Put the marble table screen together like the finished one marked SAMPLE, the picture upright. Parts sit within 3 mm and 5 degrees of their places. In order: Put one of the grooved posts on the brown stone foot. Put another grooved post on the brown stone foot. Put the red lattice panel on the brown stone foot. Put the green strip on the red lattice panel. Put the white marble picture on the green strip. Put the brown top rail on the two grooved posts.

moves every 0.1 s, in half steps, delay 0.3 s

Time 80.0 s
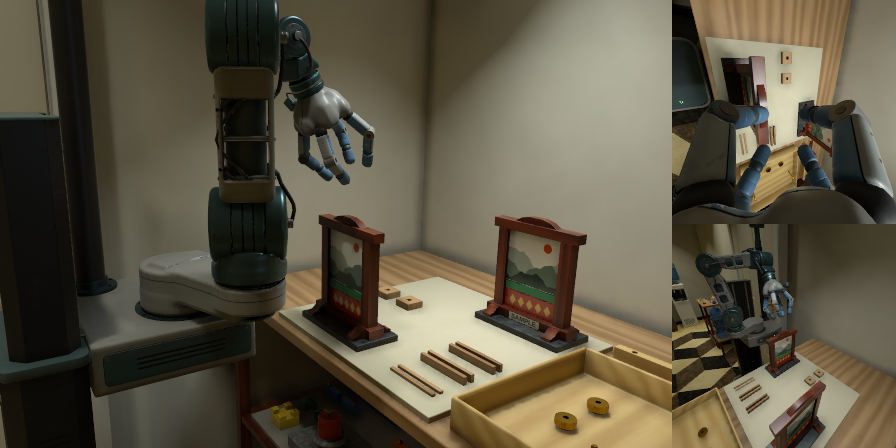C513 R504533518543587526589464473062t500460657i540500658m500541658r459500658e468482437

done
